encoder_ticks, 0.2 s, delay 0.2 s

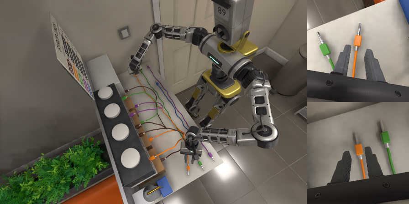R joints 93 53 -116 79 -110 83 -55, 488 -461 912, -3 -50 -86, -100 6 0, 27. L joints 98 52 -121 99 60 -72 110, 506 357 912, 30 40 -87, 80 -60 0, 27. Torso joints 444. Base. Camera 660 432 1821, -16 -50 -85, -88 47 -12
3111,2651,725,2951,800,2997,1419,27,3166,2637,666,3175,2733,1225,3302,27,444,0,0,2048

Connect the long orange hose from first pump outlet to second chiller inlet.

3086,2641,726,2936,797,2975,1433,27,3167,2676,655,3204,2691,1276,3228,30,444,0,0,2048
